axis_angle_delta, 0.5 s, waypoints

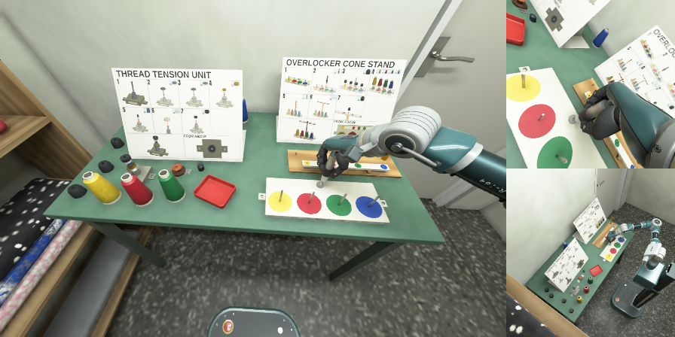R 488 -197 93, -1 0 -100, 87 50 -1, 20, tips 15 24 124, 24 61 125, 6 58 125, -10 42 56, -22 41 51. Base. Head 3 49. Camera 130 0 492, 66 4 -75, 5 -100 0

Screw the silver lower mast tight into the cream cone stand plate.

position: 0.0 0.1 -0.5; rotation: 0.85 0.53 0.01 1.8; gripper: 0.6; thumb: 0.1 1.0 -0.2; index: -0.1 -0.5 -0.1; middle: 0.0 -0.5 -0.2; ring: 0.0 0.0 0.0; little: 0.1 0.0 0.0
base: 0.0 0.0 0.0
